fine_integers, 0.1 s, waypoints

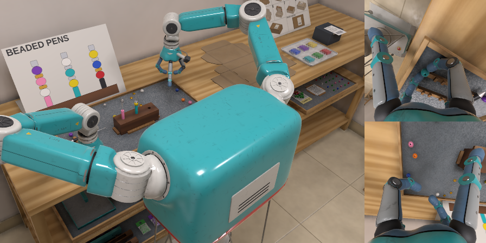R 512 -226 147, 0 0 -100, 65 76 0, 24, tips 0 -19 111, 93 0 111, 0 19 111, -96 0 109. L 375 219 18, -1 -1 -100, 31 95 -1, 13, tips 0 13 111, 92 0 112, 0 -13 111, -94 0 111. Base. Camera -418 564 930, 56 -52 -65, -65 -76 6
51186,-22598,14695,-10915,-29426,40,2378,0,-1867,11102,9335,0,11112,0,1851,11059,-9587,0,10892,37526,21937,1806,-4972,-30935,145,1269,0,1335,11071,9198,0,11223,0,-1274,11084,-9399,0,11057,0,0,0

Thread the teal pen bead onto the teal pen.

51121,-22525,14619,-10915,-29427,40,2389,0,-1876,11012,9603,0,10852,0,1879,11075,-9669,0,10846,37526,21937,2406,-4986,-30973,253,0,0,1035,10971,9309,0,11214,0,-874,10884,-9199,0,11257,-21,2,-3
